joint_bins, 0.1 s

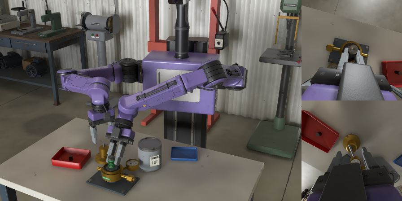R joints 86 63 103 117 -44 -123 -131, 446 -242 911, 0 0 -100, -74 67 0, 63. L joints 114 -11 62 77 61 67 -111, 570 -154 893, 64 -11 -76, -16 -99 0, 23. Torso joints 652. Base. Camera 1606 274 1607, -89 -24 -39, -26 97 -2

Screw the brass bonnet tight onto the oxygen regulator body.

128 128 128 128 128 128 128 172 128 128 128 128 128 128 128 0 128 128 128 128
